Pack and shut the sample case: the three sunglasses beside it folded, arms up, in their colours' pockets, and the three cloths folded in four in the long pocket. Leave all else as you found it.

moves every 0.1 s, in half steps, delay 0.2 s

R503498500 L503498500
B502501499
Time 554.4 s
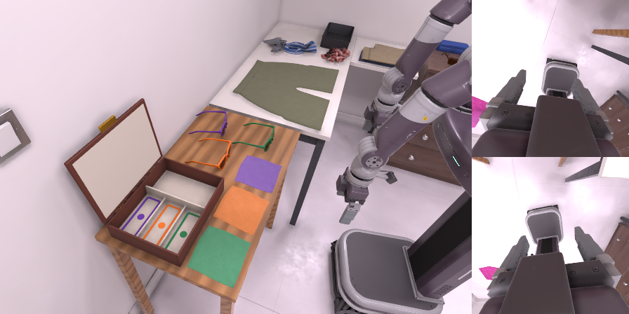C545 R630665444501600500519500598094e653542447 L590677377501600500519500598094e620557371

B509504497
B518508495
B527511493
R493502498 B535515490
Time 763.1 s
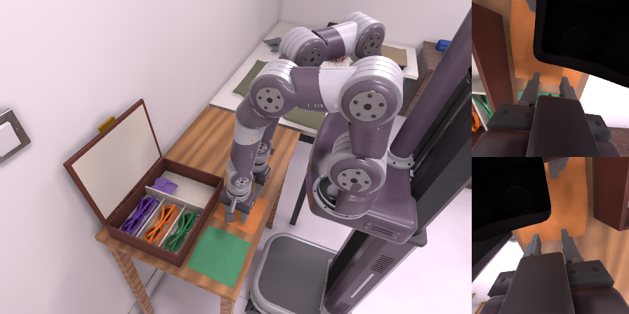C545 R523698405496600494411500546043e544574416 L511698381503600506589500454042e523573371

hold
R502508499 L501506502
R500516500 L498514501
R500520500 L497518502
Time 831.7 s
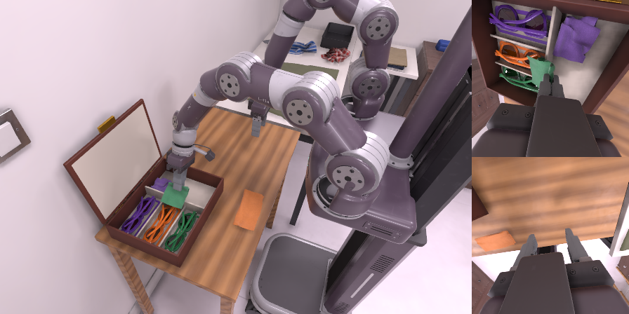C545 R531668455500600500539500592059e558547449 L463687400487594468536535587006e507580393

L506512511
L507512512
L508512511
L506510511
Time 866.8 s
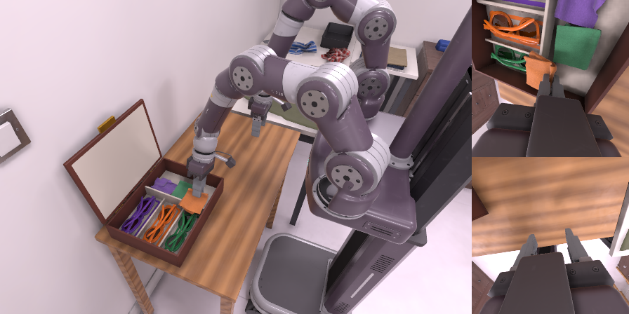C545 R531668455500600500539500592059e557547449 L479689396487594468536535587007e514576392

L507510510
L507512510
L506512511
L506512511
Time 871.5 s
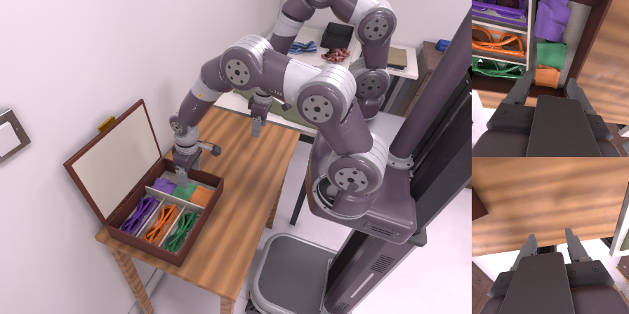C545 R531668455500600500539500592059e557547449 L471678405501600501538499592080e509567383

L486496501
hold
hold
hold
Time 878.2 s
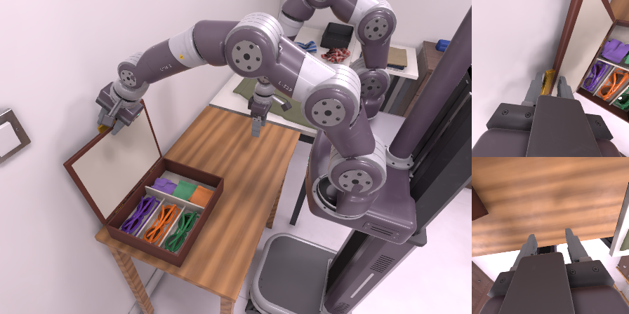C545 R531668455500600500539500592059e557547449 L420628405447583519578556472033e511553372

L514500495500500500500
L514500495
L514500495
L514498495
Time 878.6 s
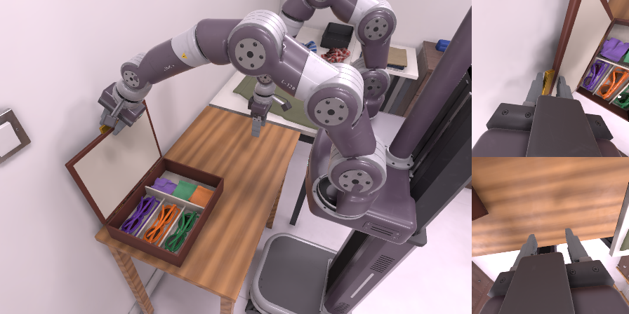C545 R531668455500600500539500592059e557547449 L422628404447583519577556471030e512551371

L514498495
L512498493
L512498493
L514498495
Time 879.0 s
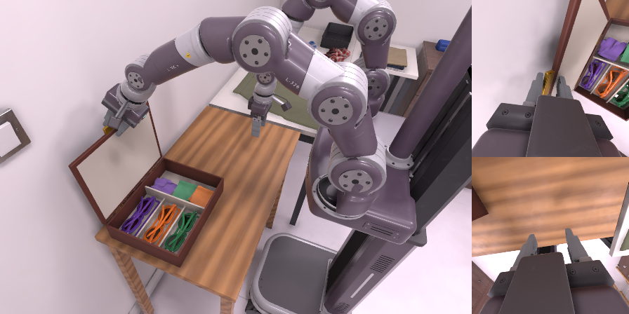C545 R531668455500600500539500592059e557547449 L424628403447583519577556471030e514550371

L512498496
L514498495
L514498495
L514498495500500500497
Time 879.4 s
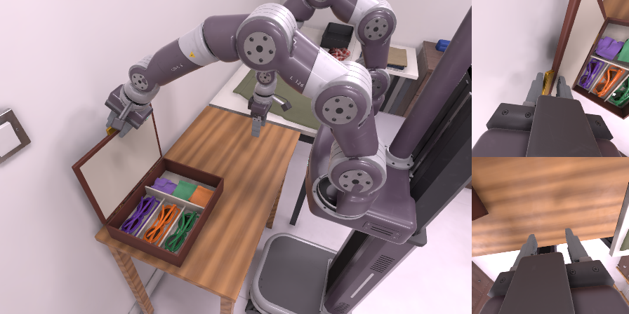C545 R531668455500600500539500592059e557547449 L427628402447583519578556471030e515548370

L514498495
L512498493
L511498494
L514498495499500498500
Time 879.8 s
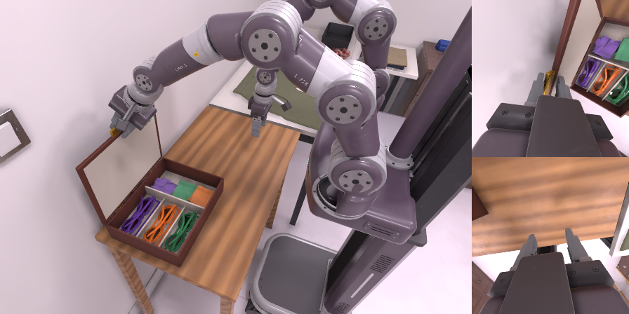C545 R531668455500600500539500592059e557547449 L429628401447583519578556471027e517547369

L514498495
L514498495
L514498495
L512500496
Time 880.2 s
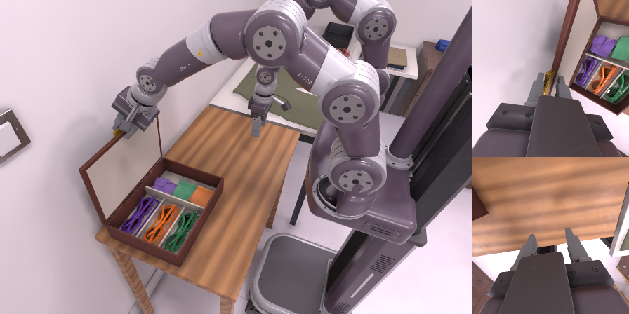C545 R531668455500600500539500592059e557547449 L431628400448583519578556471027e519546369

L509498496
hold
hold
hold
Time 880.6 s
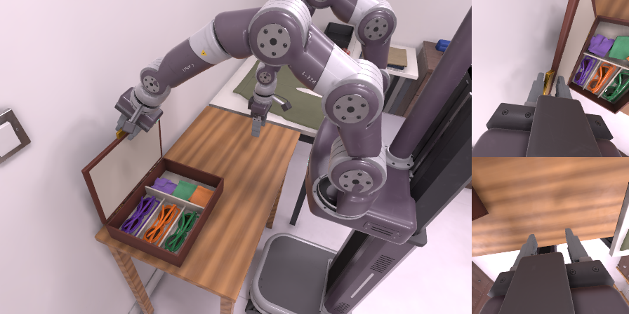C545 R531668455500600500539500592059e557547449 L433628399448583519578556471027e520545368

L512500496
L521500492500498497500
L533502488
L541504484500498497497
L546508481
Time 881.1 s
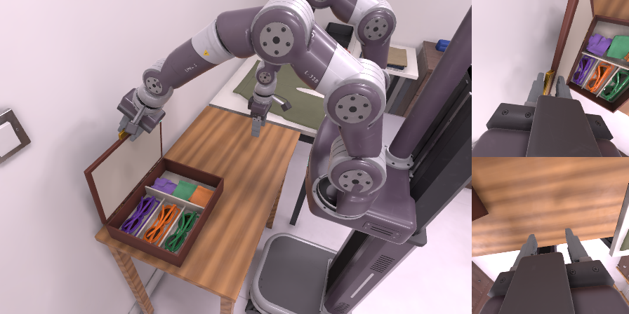C545 R531668455500600500539500592059e557547449 L435628399448583519578555471027e521544368

L546508481
L544510482
L542514483499500498497
L542516483
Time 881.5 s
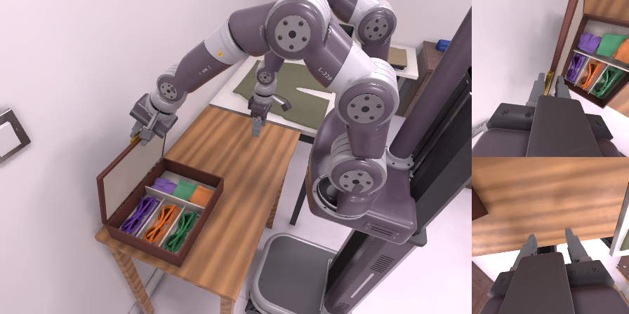C545 R531668455500600500539500592059e557547449 L444629395449584518579555472024e527540365

L541516482
L541518482499498498500
L540520483
L541522484
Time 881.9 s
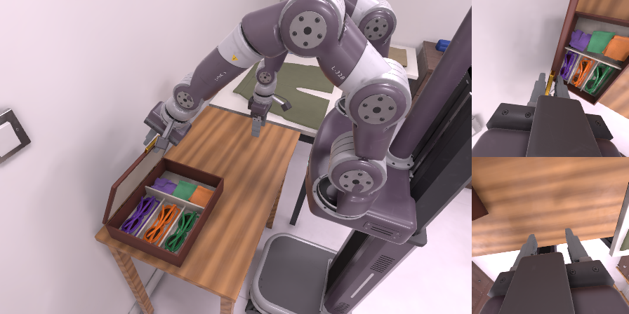C545 R531668455500600500539500592059e557547449 L452633392449584518579554472021e531538364

L540522483
L538524484
L536526485500500497500
L536528485
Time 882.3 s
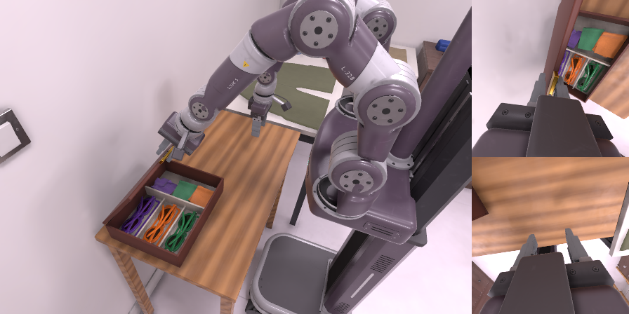C545 R531668455500600500539500592059e557547449 L461638388449585517580553473021e535538362

L535530486
L535530486500498500500
L533532488499498498503
L533534488
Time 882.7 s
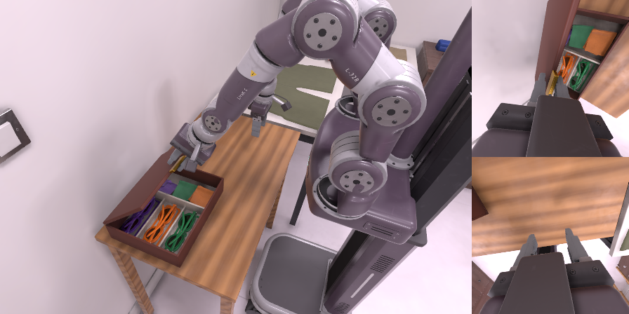C545 R531668455500600500539500592059e557547449 L468644385450585517581553473021e535539362

L530536487
L526536488
L527536490500500500503
L526538491
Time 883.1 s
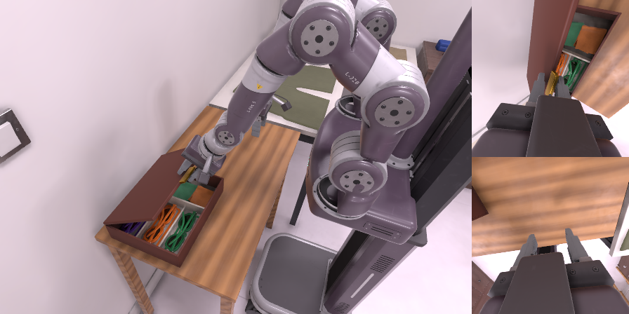C545 R531668455500600500539500592059e557547449 L475652382451585517581552473024e533542362

L523538490499498498500
L523540490
L521540492500500500504
L518542494500500500500
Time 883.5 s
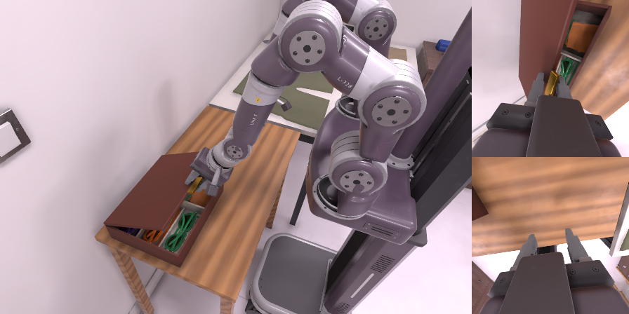C545 R531668455500600500539500592059e557547449 L479660380451586516582551474027e530547364

L517542492500500500503
L515542494
L514544495499500498503
L510544497
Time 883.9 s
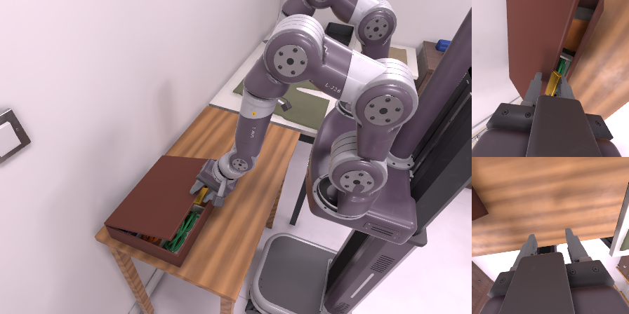C545 R531668455500600500539500592059e557547449 L482669379451586516582551473034e526552365

L508542497
L506534498
L504524499
L503512500
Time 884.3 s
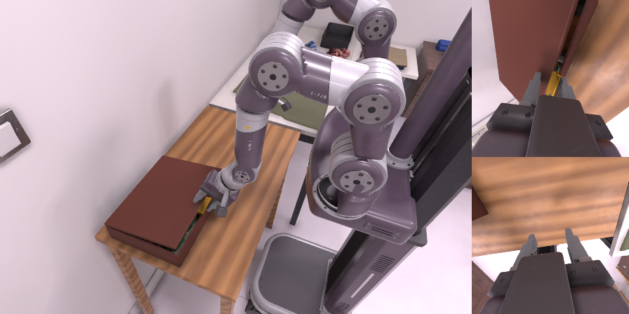C545 R531668455500600500539500592059e557547449 L484678378452586515582550473038e520560367

L500504500502500499503
L500498500
hold
hold
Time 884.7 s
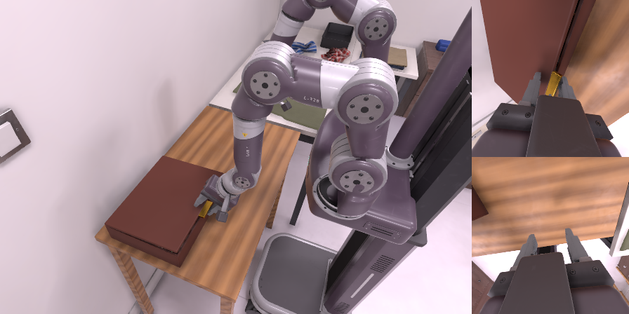C545 R531668455500600500539500592059e557547449 L485682378452587516582550473041e518563367

hold
L500500500
L500502500
L500504500
L500504500
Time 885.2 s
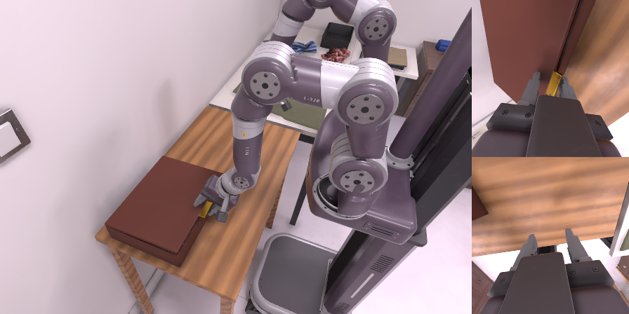C545 R531668455500600500539500592059e557547449 L485682378453587516583550473041e518563367

L500504500
L500506500
L498506501
L498504501
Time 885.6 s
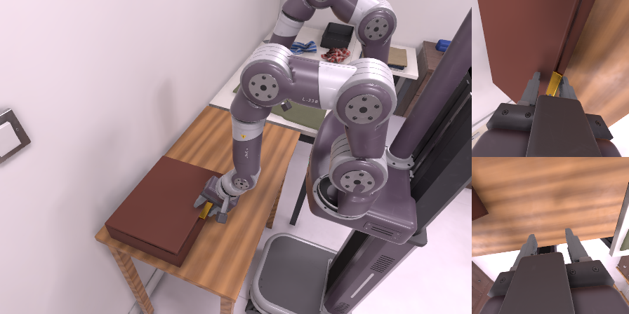C545 R531668455500600500539500592059e557547449 L485683378453587516583550473041e518564367

L498504501
L498504501
L498504501
L498504501
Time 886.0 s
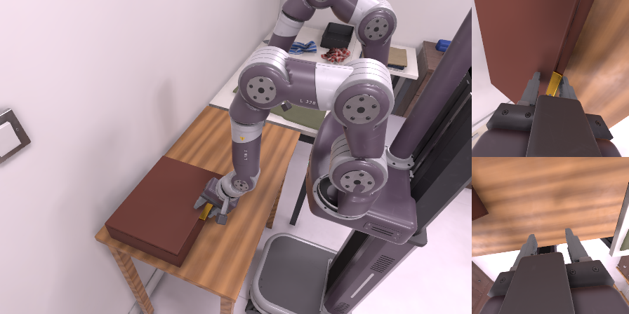C545 R531668455500600500539500592059e557547449 L485685378453587516583549473041e517565367

L498504501
L497504502
L498506501
L498506501
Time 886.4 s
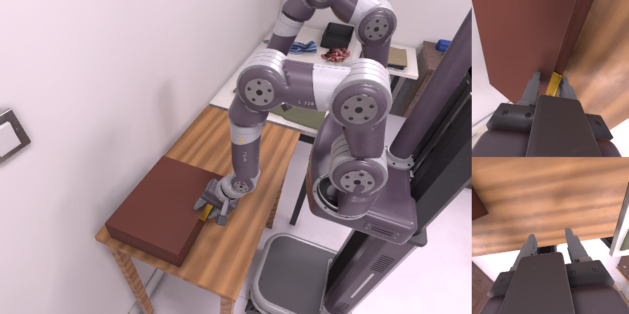C545 R531668455500600500539500592059e557547449 L485686378453587516583550473041e516567368

L500506500
L500508500
L500510500
L500500500
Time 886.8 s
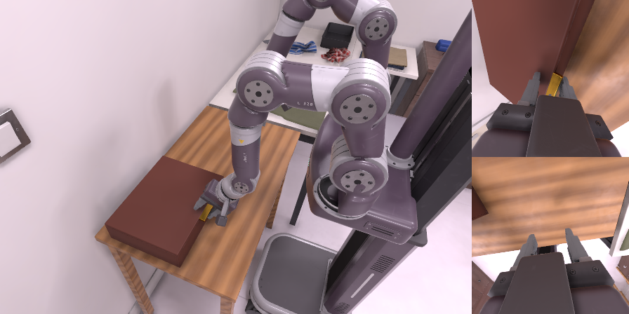C545 R531668455500600500539500592059e557547450 L484686379452586516582551474041e516568368

hold
hold
L500500500500500500500
hold
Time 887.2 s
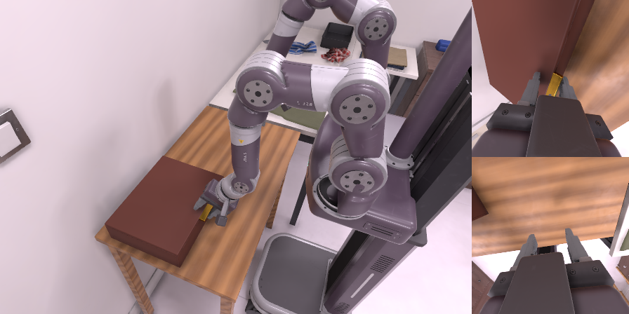C545 R531668455500600500539500592059e557547449 L484686379452586516582550473041e516567368

hold
L506494498500500500517
L514488495500500500524
L520478493
L522468493499500498506
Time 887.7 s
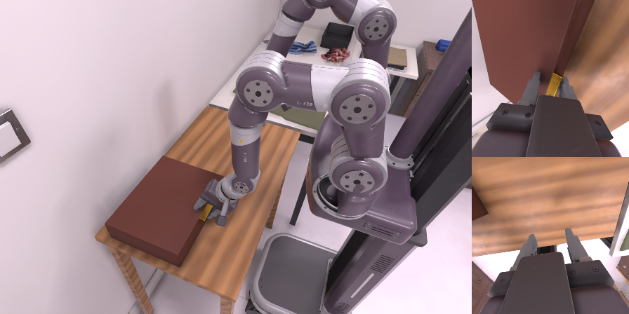C545 R531668455500600500539500592059e557547450 L485686378452586516582551473058e517566368

L521462494
L516462495499498496500
L512462496498498494500
L511460494497500490504
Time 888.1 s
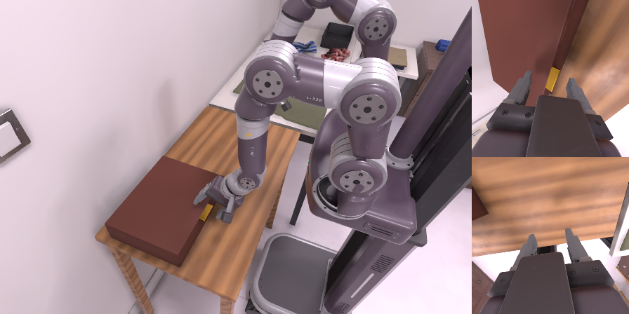C545 R531668455500600500539500592059e557547449 L488680377452587515582550473071e520561367

L509460496497500490500
L508460494497500490500
L508460494496500491500
L508460494496500491504
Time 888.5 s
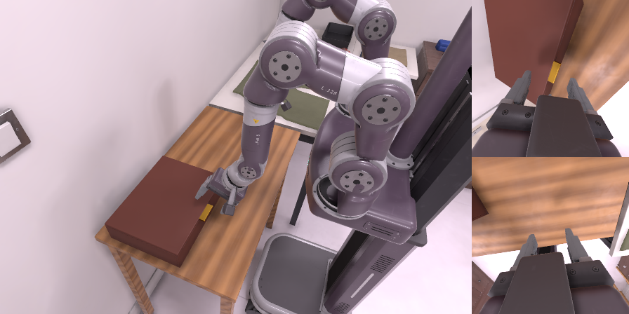C545 R531668455500600500539500592059e557547449 L490672376458590514585544473075e526552365

L506460495496500491500
L504460495497500490500
L504466495
L502476496498498494500
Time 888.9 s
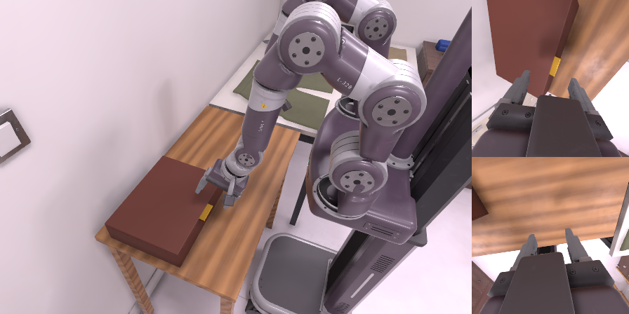C545 R531668455500600500539500592059e557547449 L492664375464593511588538472079e532544363

L500488497
hold
L500498500
hold
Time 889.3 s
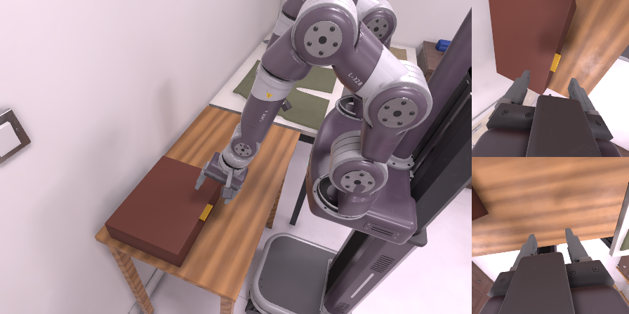C545 R531668455500600500539500592059e557547449 L492659374468594510590533472079e535540361

hold
hold
hold
hold
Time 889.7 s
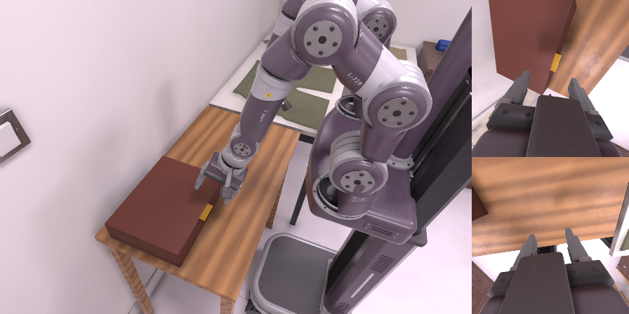C545 R531668455500600500539500592059e557547449 L492659374468594510590533472079e535540361

hold
hold
hold
hold
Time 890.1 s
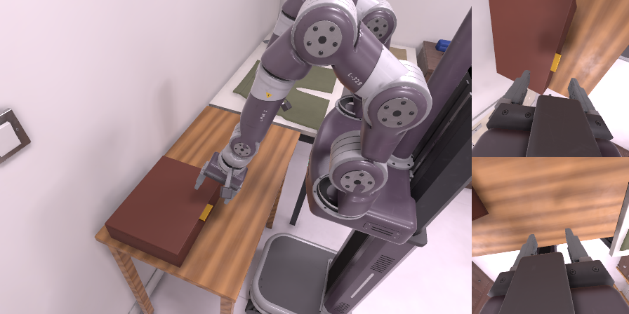C545 R531668455500600500539500592059e557547449 L492659374468594510590533472079e535540361

done
